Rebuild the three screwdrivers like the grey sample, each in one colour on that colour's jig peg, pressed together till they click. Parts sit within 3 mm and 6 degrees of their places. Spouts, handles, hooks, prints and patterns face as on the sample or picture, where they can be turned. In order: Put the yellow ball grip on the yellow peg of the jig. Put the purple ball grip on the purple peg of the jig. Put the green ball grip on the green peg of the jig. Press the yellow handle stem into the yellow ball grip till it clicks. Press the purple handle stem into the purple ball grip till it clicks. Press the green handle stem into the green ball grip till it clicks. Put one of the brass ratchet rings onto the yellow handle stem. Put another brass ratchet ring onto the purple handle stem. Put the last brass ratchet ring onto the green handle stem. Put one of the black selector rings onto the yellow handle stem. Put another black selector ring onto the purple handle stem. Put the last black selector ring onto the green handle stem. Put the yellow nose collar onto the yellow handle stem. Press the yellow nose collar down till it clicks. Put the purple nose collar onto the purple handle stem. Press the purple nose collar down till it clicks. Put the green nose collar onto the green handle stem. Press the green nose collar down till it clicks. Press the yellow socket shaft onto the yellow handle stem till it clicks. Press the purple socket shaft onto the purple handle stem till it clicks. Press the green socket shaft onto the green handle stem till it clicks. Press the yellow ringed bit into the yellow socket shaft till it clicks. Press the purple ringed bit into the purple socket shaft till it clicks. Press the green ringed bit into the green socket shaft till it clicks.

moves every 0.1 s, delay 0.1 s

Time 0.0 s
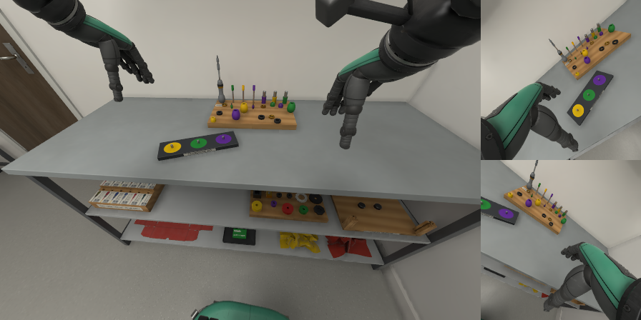C544 R546541317500600500516500599096t515488623i521606624m504606625r487607622l472604602e614522256 L436533350500600499484499401096t515512623i521394624m504394625r487393622l472396602e386536277 E509535

hold
Rm500498500
Ri498500500m500481499r500489501l500498501
Ri496500500m500456485r500458494l502476507
Ri495500500m502445462r502437467l506446496
Rm502460457r503451448l507440468
Ri498500500m502484470l505463455
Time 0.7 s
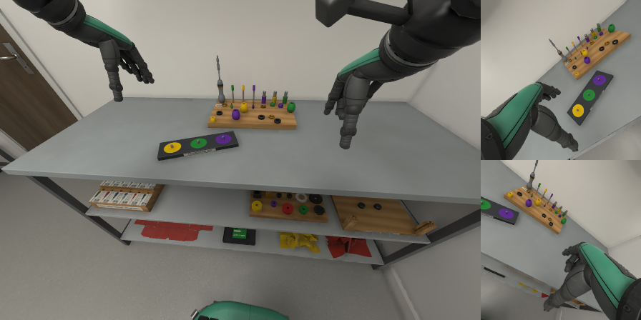C544 R546541317500600500516500599076t515488623i517605624m505552598r489549601l476561605e614522256 L436533350500600499484499401096t515512623i521394624m504394625r487393622l472396602e386536277 E509535

Rm501496487l501490465
Rm500499494l500500486
Ri500499500m500500496r500500495l500501494
Rt500506501i500494501m500500497
Rt500511501i500489501
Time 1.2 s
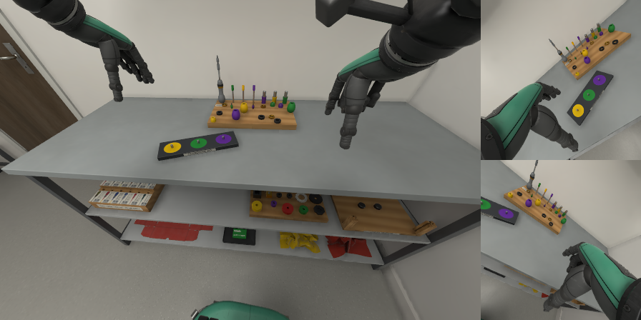C544 R546541317500600500516500599069t515489623i515603624m506544575r490540567l479539560e614522256 L436533350500600499484499401096t515512623i521394624m504394625r487393622l472396602e386536277 E509535

Rt500512501i500486501
Rt500513500i500486500
Rt500512500i500487500
Rt500513500i500489500
Rt500506500i500495500
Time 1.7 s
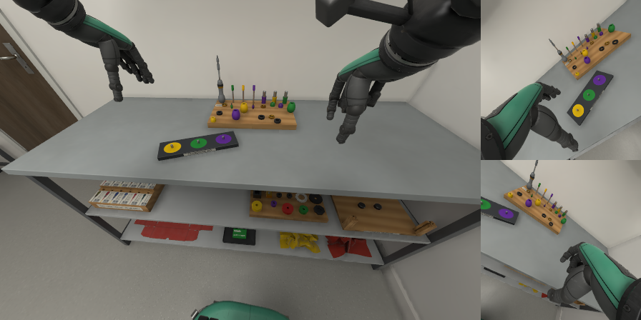C544 R546541317500600500516500599038t515510624i516581625m506543574r490540566l479539560e614522256 L436533350500600499484499401096t515512623i521394624m504394625r487393622l472396602e386536277 E509535

Rt500504500i500496500
Rt500503500
hold
Ri500497500
Rt500510499i500489499m500500498r500501498l500500498
Rt500503500i500498500m500500499r500500499l501500500
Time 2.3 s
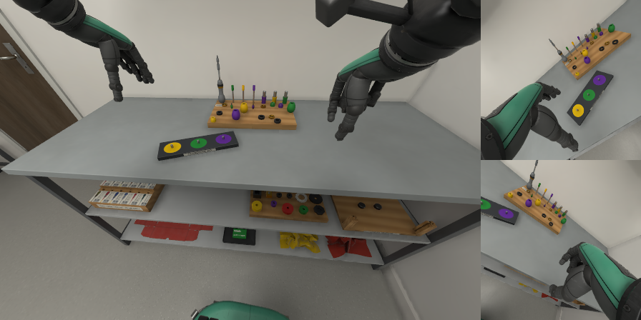C544 R546541317500600500516500599030t515515624i516577625m506543574r490540566l479539560e614522256 L436533350500600499484499401096t515512623i521394624m504394625r487393622l472396602e386536277 E509535

Rt500499500i500504500m500500501r500500501
Rm500500501r500500501l500500501
hold
hold
B502501503
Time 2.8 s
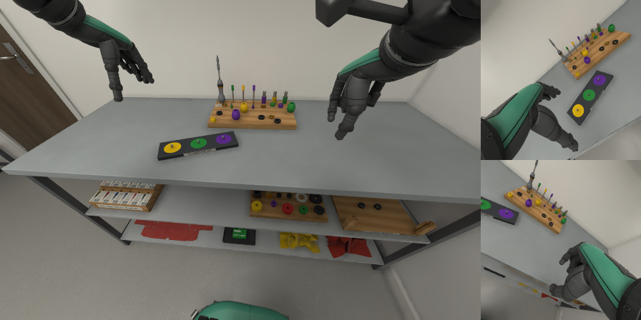C544 R546541317500600500516500599029t515516624i515577625m506543574r490540566l479539560e614522256 L436533350500600499484499401096t515512623i521394624m504394625r487393622l472396602e386536277 E509535

B506502509
B512504518
L499501502 B519507528
R499501503 B525509537
B529511544
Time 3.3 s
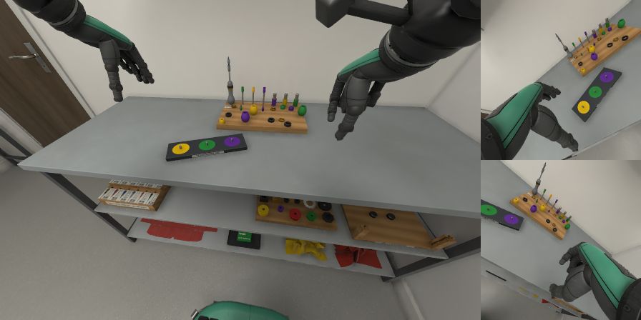C544 R546541317500600500516500599029t515516624i515577625m506543574r490540566l478539560e614522254 L436532350500600500484500401096t515512623i521394624m504394625r487393622l472396602e387536278 E509535

B532513550
B536514555
B538515558
B539516560
B539516560
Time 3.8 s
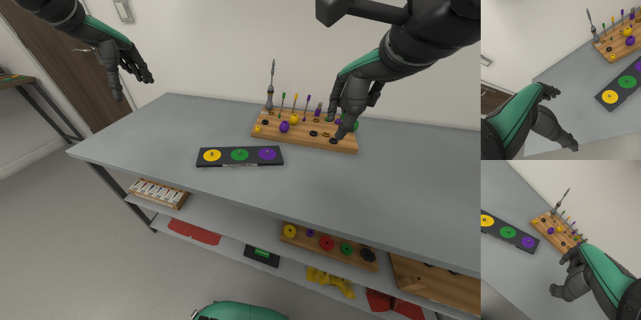C544 R546541317500600500516500599029t515516624i515577625m506543574r490540566l478539560e615522252 L436533350500600499484499401096t515512623i521394624m504394625r487393622l472396602e388536277 E509535

B539515559
B537515556
B534514552
B530512546
B525509539
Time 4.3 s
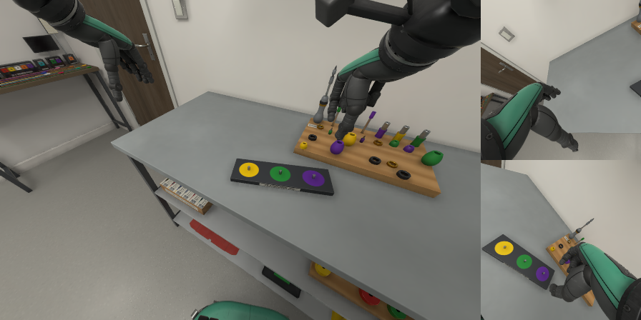C544 R546541317501600499516501599029t515516624i515577625m506543574r490540566l478539560e615522252 L436533350500600499484499401096t515512623i521394624m504394625r487393622l472396602e388536277 E509535

B520507531
B515505523
B509503513
hold
hold
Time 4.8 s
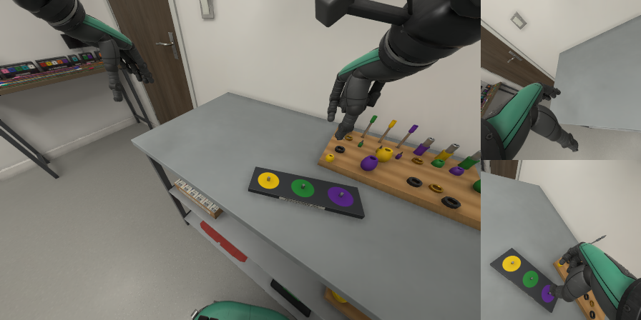C544 R546541317501600499516501599029t515516624i515577625m506543574r490540566l478539560e614522256 L436533350500600499484499401096t515512623i521394624m504394625r487393622l472396602e386536276 E509535

hold
hold
hold
hold
hold
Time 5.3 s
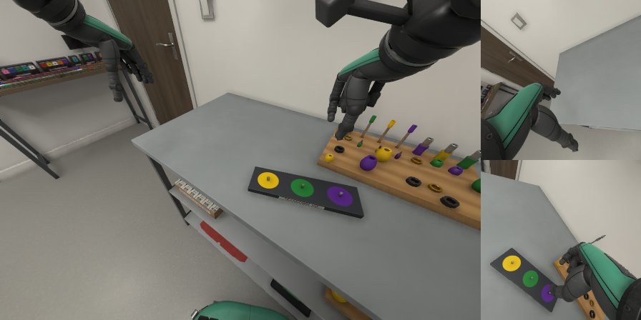C544 R546541317500600500516500599029t515516624i515577625m506543574r490540566l478539560e614522256 L436533350500600499484499401096t515512623i521394624m504394625r487393622l472396602e386536277 E509535

hold
E499500
E486494
E458482
E426469
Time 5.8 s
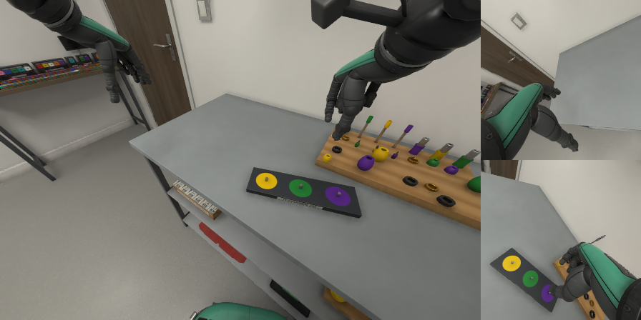C543 R544541318500600500513500599029t515516624i515577625m506543574r490540566l478539560e613522259 L433533348500600499487499401096t515512623i521394624m504394625r487393622l472396602e385536274 E507535

E404460
E402460
E423468
hold
hold
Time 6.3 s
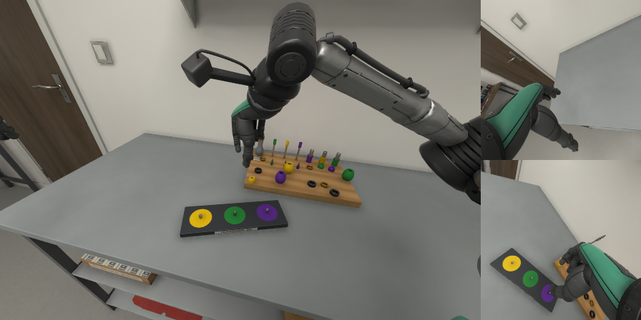C532 R501546326501600500470500595029t515516624i515577625m506543574r490540566l478539560e588527303 L388537306500600499530499405096t515512623i521394624m504394625r487393622l472396602e376540219 E482524

hold
hold
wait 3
R503498502
R507496506500499500500
R514494512500498500500
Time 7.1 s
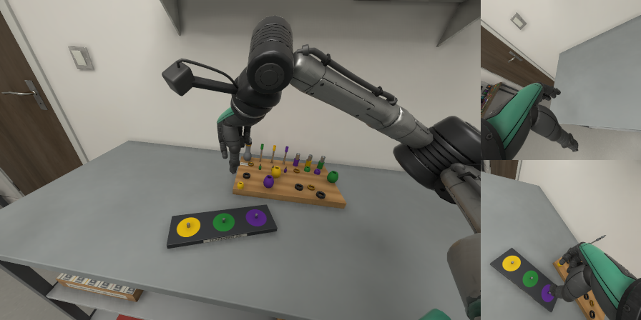C531 R497546326501600500466500594029t515516624i515577625m506543574r490540566l478539560e586527306 L384538301500600499534499406096t515512623i521394624m504394625r487393622l472396602e376541213 E480523

R522495518500497500500
R530496526500495500500
R537496531500494500500
R542496535500492500500
R544498537500491500500
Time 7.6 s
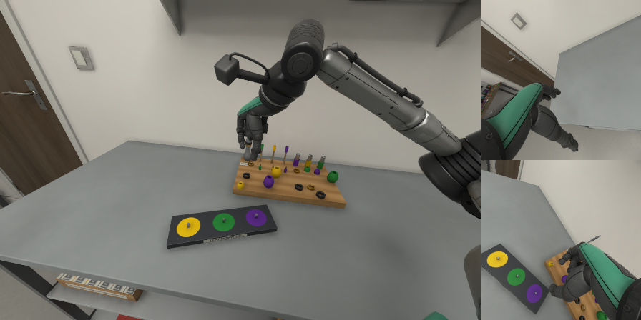C531 R512543339501600500458501591029t515516624i515577625m506543574r490540566l478539560e599531298 L384538301500600499534499406096t515512623i521394624m504394625r487393622l472396602e376541213 E480523

R544499538501491501500
R543500538501491500500e518504484
R543501537501492500500e512501488
R542503536500492500500
R537506531500494500500
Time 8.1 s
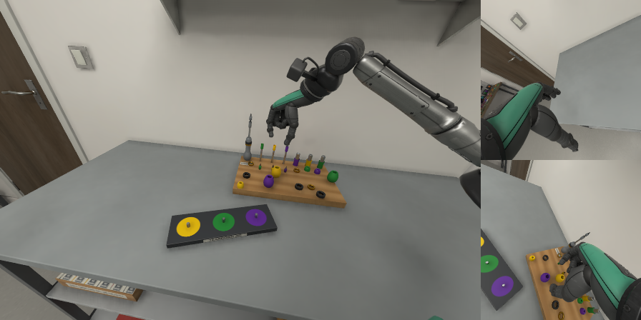C531 R533543357500600500445500583029t515516624i515577625m506543574r490540566l478539560e606533291 L384538301500600499534499406096t515512623i521394624m504394625r487393622l472396602e376541214 E480523

R530509525501496500500
R519510516
R509509508
R503506502
hold
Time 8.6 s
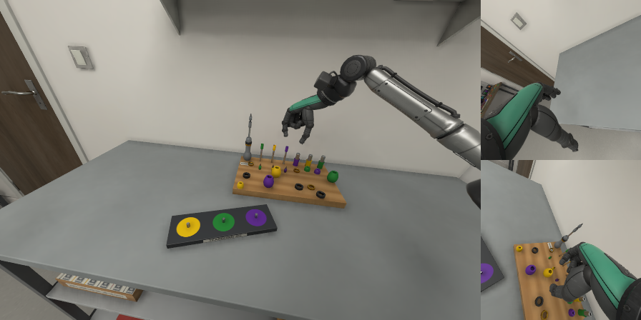C531 R547548369500600500440500580029t515516624i515577625m506543574r490540566l478539560e608535289 L384538301500600499534499406096t515512623i521394624m504394625r487393622l472396602e376541213 E480523

hold
hold
hold
R500499502t500497500i500503500
R499500505
R498506509500499500500
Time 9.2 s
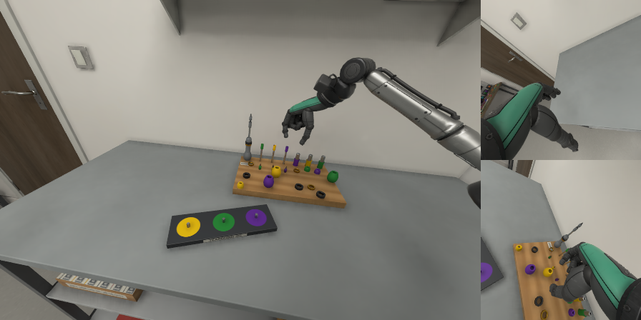C531 R547548369500600500440500580030t515516624i515578625m506543574r490540566l478539560e608535290 L384538301500600499534499406096t515512623i521394624m504394625r487393622l472396602e376541214 E480523

R498514512500498500500
R499523517500497500500
R498529520500496500500
R497536523500494500500
R497541525500494500500
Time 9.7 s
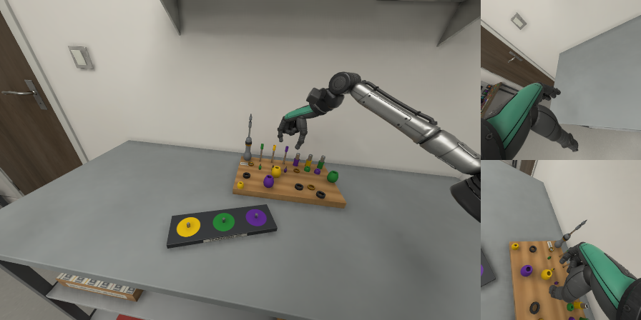C531 R546557376500600500436500577034t515513624i515580625m506543574r490540566l478539560e605537293 L384538301500600499534499406096t515512623i521394624m504394625r487393622l472396602e376541214 E480523

R497543524501494500500e489508510
R498541522501494500500
R499535518501496500500
R499530513
R499520508
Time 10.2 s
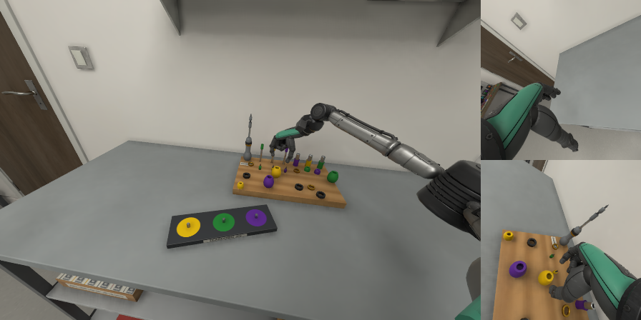C531 R545578388500600500428500570034t515513624i515580625m506543574r490540566l478539560e598543299 L384538301500600499534499406096t515512623i521394624m504394625r487393622l472396602e376541213 E480523

R500512503
R500505500
hold
R500500500500499500500
hold
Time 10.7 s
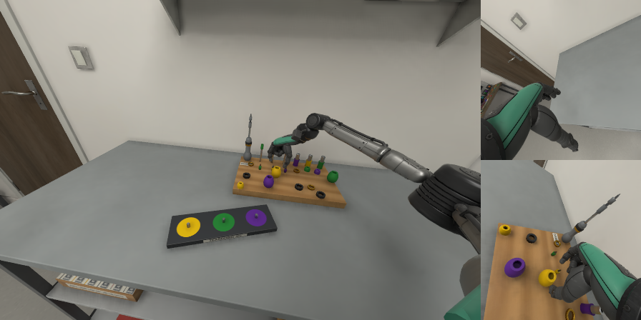C531 R544585390500600500428500570034t515513624i515580625m506543574r490540566l478539560e597545300 L384538301500600499534499406096t515512623i521394624m504394625r487393622l472396602e376541213 E480523

R500500500500500500500
hold
hold
R500500498
R500501496
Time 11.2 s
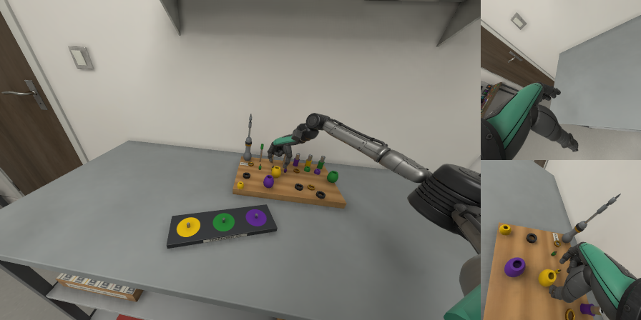C531 R544585390500600500428500569034t515513624i515580625m506543574r490540566l478539560e597545300 L384538301500600499534499406096t515512623i521394624m504394625r487393622l472396602e376541213 E480523

R500503496
R499505497
R500510499
R500514500
R500516500
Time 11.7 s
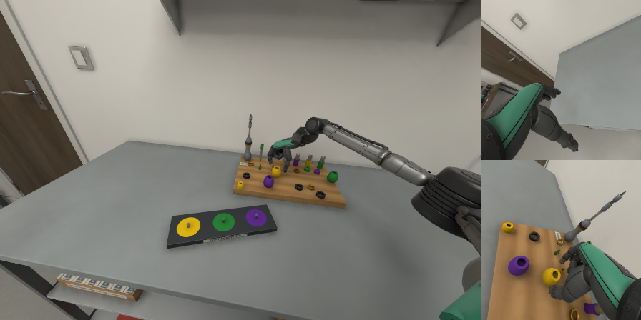C531 R544588389500600500428500569034t515513624i515580625m506543574r490540566l478539560e598546299 L384538301500600499534499406096t515512623i521394624m504394625r487393622l472396602e376541214 E480523

R500515499
R500511499
R500507500
R500503500
R500501500
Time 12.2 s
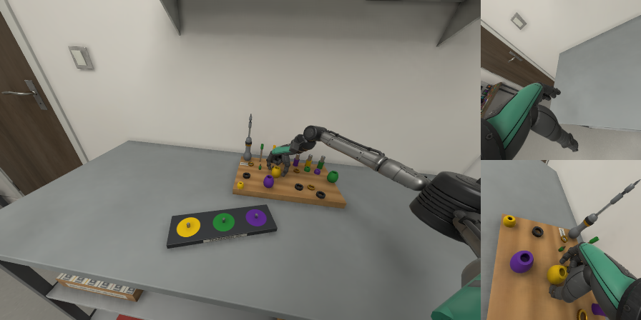C531 R544594389500600500428500569034t515513624i515580625m506543574r490540566l478539560e598548298 L384538301500600499534499406096t515512623i521394624m504394625r487393622l472396602e376541213 E480523

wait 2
R500500500t500506500i500495500
hold
Ri500495500
Rt500504500i500496500
R500500499t500504500i500496500
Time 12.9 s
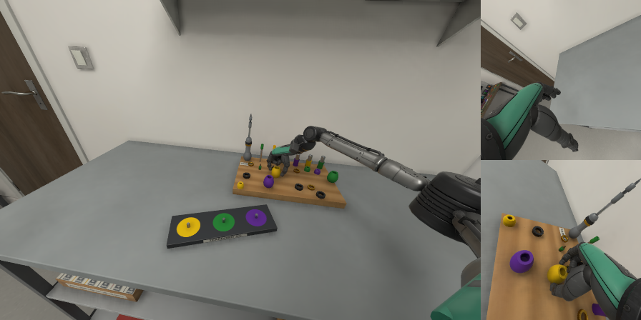C531 R544595389500600500428500569026t515518624i515575625m506543574r490540566l478539560e598548298 L384538301500600499534499406096t515512623i521394624m504394625r487393622l472396602e376541213 E480523

Ri500496500
Rt500504500i500496500
R500499500t500503500i500497500
R500496500t500507499i500493499m500500498r500500498l500500498
R499491500t501511498i501490498m500500497r500500497l501500497
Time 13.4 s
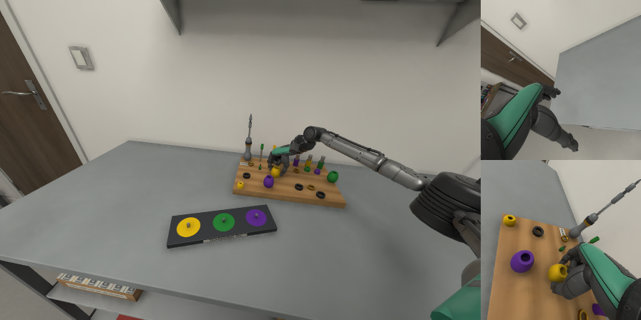C531 R544594389500600500428500569021t515522625i515572626m506543574r490540566l478539559e598548298 L384538301500600499534499406096t515512623i521394624m504394625r487393622l472396602e376541213 E480523

R497482497500499500500m500500497r500500497
R492476493t501513497i501488497m500500497r500500497l501501497
R481473484500498500500m500500497r500500497
R471475476500498500500m500500497r500500497l500500498e504490498
R464480470500497500500t501512498m500500497r500500497l500500498
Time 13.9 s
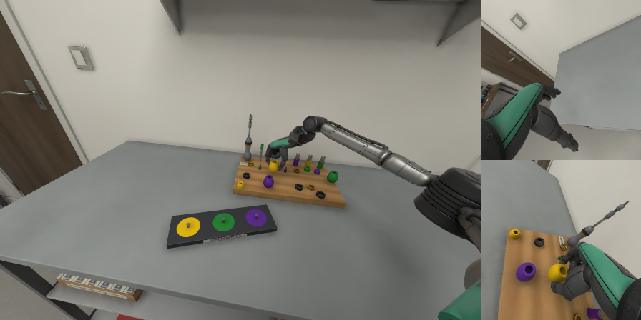C531 R537583383500600500426500568020t515523624i515571625m506543568r490540561l479540555e599544298 L384538301500600499534499406096t515512623i521394624m504394625r487393622l472396602e376541213 E480523

R460486466500496500500
R458491465499496500500i502488498m500500497r500501497l500501498
R457494465499496500500
R457496464500496500500
R457498464500495501500m500501498r499501499l500501499e491498507
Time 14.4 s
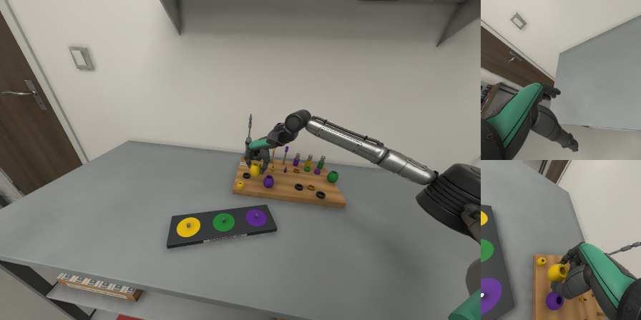C531 R517579367501600500422500563020t515523624i515571625m506543565r491541557l479541552e599543298 L384538301500600499534499406096t515512623i521394624m504394625r487393622l472396602e376541213 E480523

R458500464499495501500
R458501464499495500500
R457503464500496500500m500501499r500501499
R457504465500496501500
R458506464500496501500e479501512
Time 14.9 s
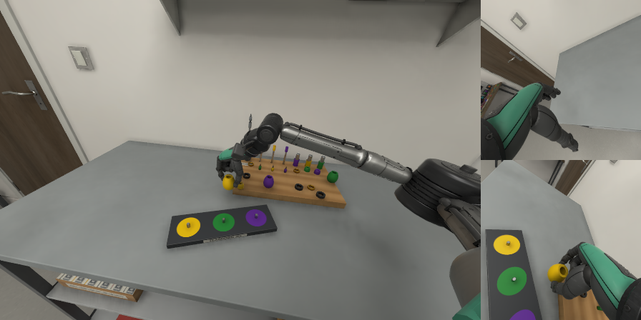C531 R494579348500600500417500556021t515523624i515571625m506545563r490542556l478542551e593544303 L384538301500600499534499406096t515512623i521394624m504394625r487393622l472396602e376541213 E480523

R458508464500496500500
R458510465500496500500
R461513467499497500500
R468516473500498500500
R475518479
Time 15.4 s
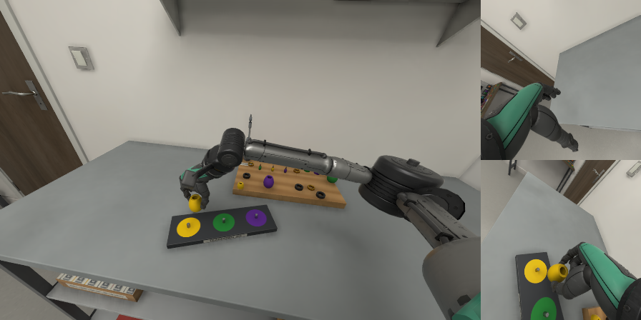C531 R471586329500600500414500551021t515523624i515571625m506545562r490542556l478542551e576547310 L384538301500600499534499406096t515512623i521394624m504394625r487393622l472396602e376541213 E480523

R486516487500499501500
R495512495
R499506499
R500502500
hold
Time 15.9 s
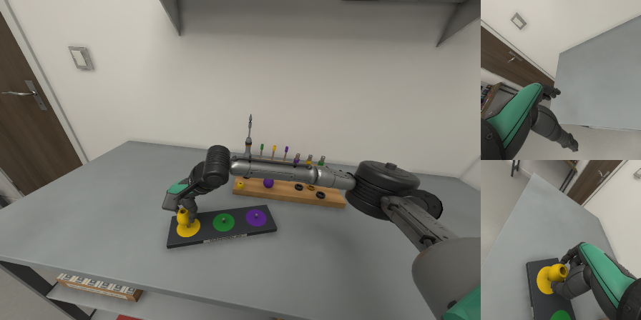C531 R467592325500600500413500550021t515523624i515571625m506545562r490542556l478542551e573550311 L384538301500600499534499406096t515512623i521394624m504394625r487393622l472396602e376541213 E480523

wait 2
R501500500
R502501501
R503502501
R503502501499500500500
R503503501
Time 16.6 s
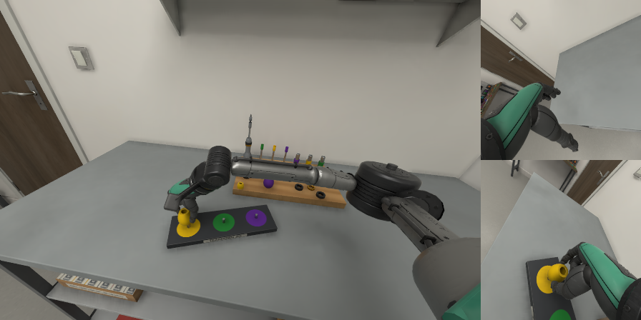C531 R467592326500600500413500550021t515523624i515571625m506545562r490542556l478542551e574551311 L384538301500600499534499406096t515512623i521394624m504394625r487393622l472396602e376541213 E480523

R502503501
R501504501e502498500
R500504500
R500504500
R500505499
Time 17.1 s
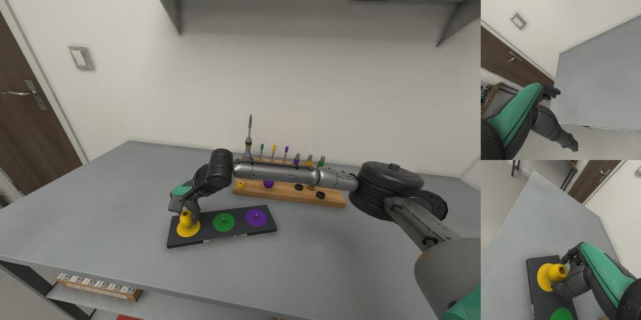C531 R468594326500600499413500550021t515523624i515571625m506545562r490542556l478542551e574550311 L384538301500600499534499406096t515512623i521394624m504394625r487393622l472396602e376541213 E480523

R500505500
R500505500
R500505500
R500504500
R500504500
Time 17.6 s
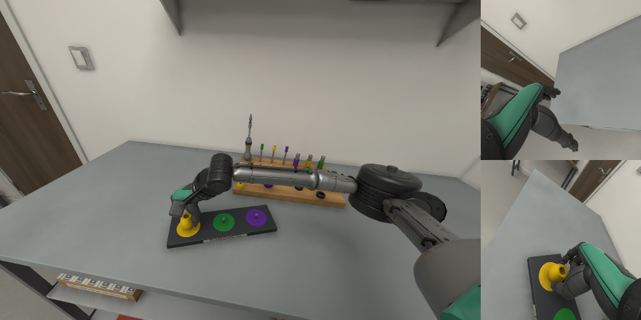C531 R468597326500600499413500550021t515523625i515571625m506545562r490542556l478542551e574552310 L384538301500600499534499406096t515512623i521394624m504394625r487393622l472396602e376541213 E480523

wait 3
R501501500t500506499i501494499
R501500500t500501500i500501500
R500500500t500499500
Rt500498500i500501500
Rt500498500i500502500
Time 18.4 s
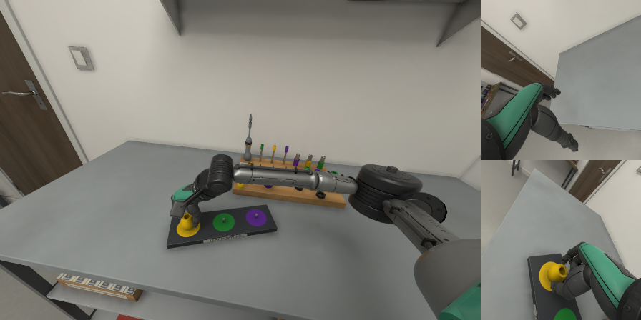C531 R468597326500600499413500550023t515521625i515572625m506545562r490542556l478542551e575552310 L384538301500600499534499406096t515512623i521394624m504394625r487393622l472396602e376541213 E480523

Rt500497500i500503500
R500496500t500493500i500507500m500499504r500500503l500499501
R500492500t500494500i500505500m500498507r500499504l501497503
R502490502m500498507r500497504l501498505
R504490506t500499500m500500506r500499505l500499503
R509491513500501500500m500500505r500499504l500500502
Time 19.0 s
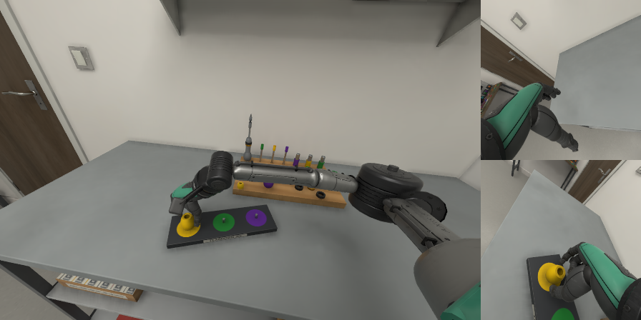C531 R468595327500600499413500550032t515514625i515579625m506543569r490541560l479539554e575551310 L384538301500600499534499406096t515512623i521394624m504394625r487393622l472396602e376541213 E480523

R515492520r500500504l500500502
R522492527500502500500m500500502r500500502
R529491532500502500500r500500502l501500502
R535490534500502500500e523492491
R538490534500503500500l500500502e524491490
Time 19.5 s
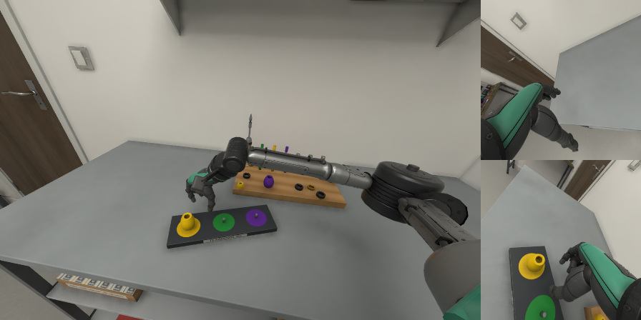C531 R480590340499600499415500552033t515514625i515579625m506543574r490540565l479539558e584548307 L384538301500600499534499406096t515512623i521394624m504394625r487393622l472396602e376541213 E480523

R540490533501504500500
R541490533501504500500l500500501
R543491532500504499500
R544492530500503499500
R544492528500503500500
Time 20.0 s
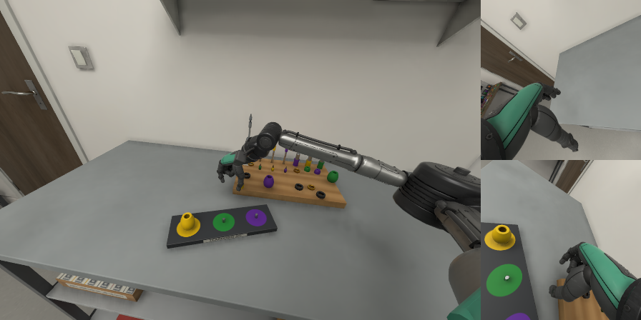C531 R502585357500600499418500558033t515514625i515579625m506543574r490540566l479539560e595545301 L384538301500600499534499406096t515512623i521394624m504394625r487393622l472396602e376541213 E480523

R545493527500503500500
R546495524500503499500e514495489
R545497521500503499500e514493489
R540500516
R533504511
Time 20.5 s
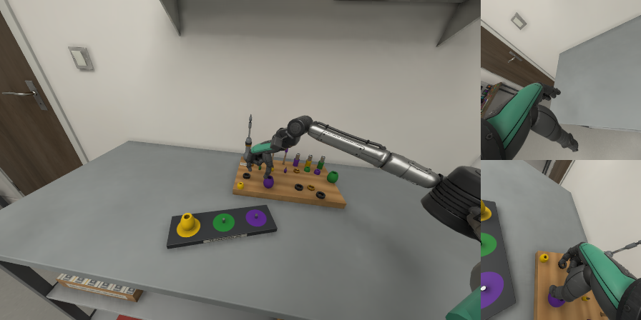C531 R523582369500600500421500562033t515514625i515579625m506543574r490540566l479539560e601543296 L384538301500600499534499406096t515512623i521394624m504394625r487393622l472396602e376541213 E480523

R521507506
R510507502
R503504500
hold
hold
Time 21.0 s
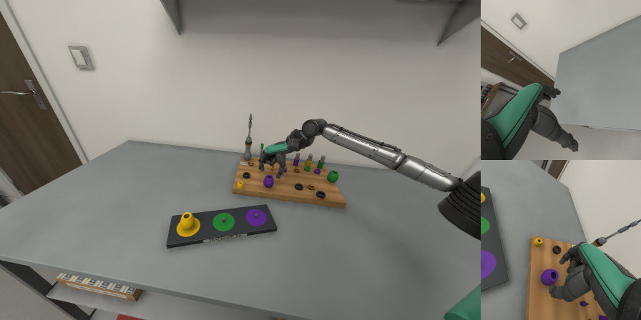C531 R533585372500600500421500562033t515514625i515579625m506543574r490540566l479539560e605543293 L384538301500600499534499406096t515512623i521394624m504394625r487393622l472396602e376541214 E480523

R500500500
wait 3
R500503499
R500507499
R500511499
R500513500
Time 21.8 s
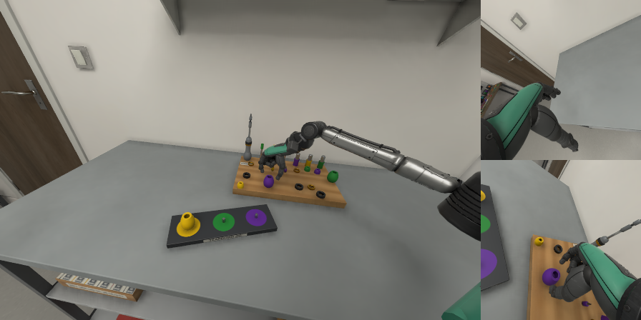C531 R533587372500600500421501562033t515514625i515579625m506543574r490540566l479539560e605544293 L384538301500600499534499406096t515512623i521394624m504394625r487393622l472396602e376541214 E480523

R501514500
R501514500
R500510500
R500507500
hold
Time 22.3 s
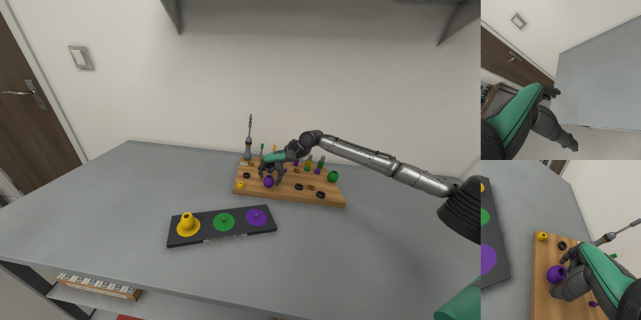C531 R533594372500600500421500562033t515514625i515579625m506543574r490540566l479539560e605546293 L384538301500600499534499406096t515512623i521394624m504394625r487393622l472396602e376541213 E480523

R500501500
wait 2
Rt500505500i499495500
R500500500
Rt500505500i500495500
Rt500505500i500494500
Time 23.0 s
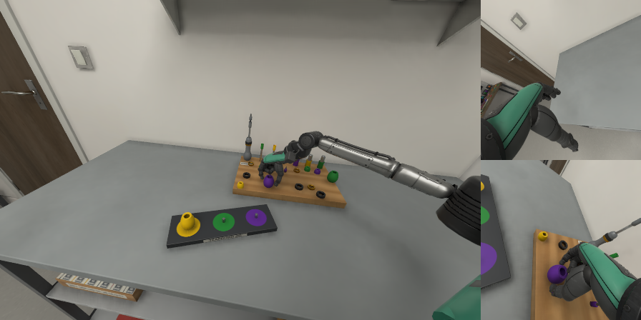C531 R533594372500600500421500562027t515518625i515575625m506543574r490540566l479539560e605546293 L384538301500600499534499406096t515512623i521394624m504394625r487393622l472396602e376541213 E480523

R500500499t500505500i500494500
Rt500505500i500494500
Rt500503499i500497499
Rt500507498i501493498m500500499r500500499l500500499
R500497499t501511497i502489497m500500497r500500497l501500497
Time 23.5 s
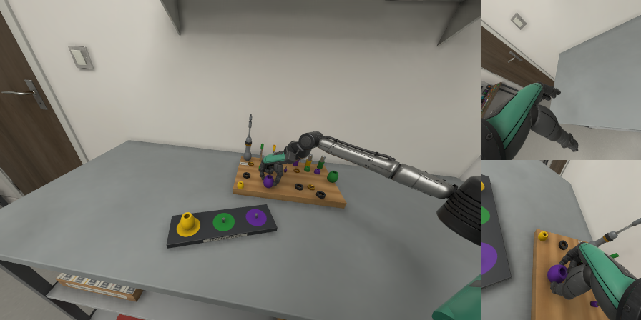C531 R533594372500600500421500562022t515521625i515571625m506543574r490540566l479539560e605546293 L384538301500600499534499406096t515512623i521394624m504394625r487393622l472396602e376541214 E480523

R499493497t501512498i502488498
R495491488m500500497r500500497l501501497
R491492478m500500497r500500497l501501497
R487492467m500500497r500500497
R483493458m500500497r500500497l500500498
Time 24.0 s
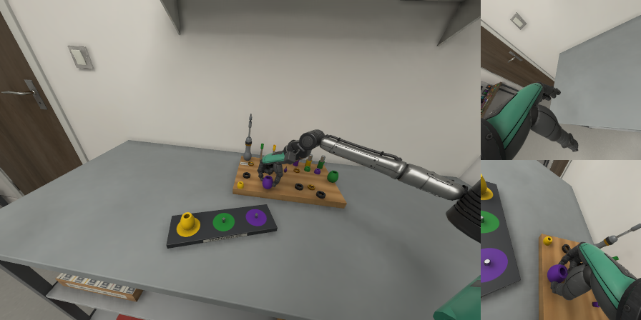C531 R531591365500600500422500562020t515521624i515570626m506543569r490540561l479540555e607545291 L384538301500600499534499406096t515512623i521394624m504394625r487393622l472396602e376541213 E480523

R481495452
R480496450m500500497r500501497l500500498
R481498455
R485500463m500500497l500501498
R490503475
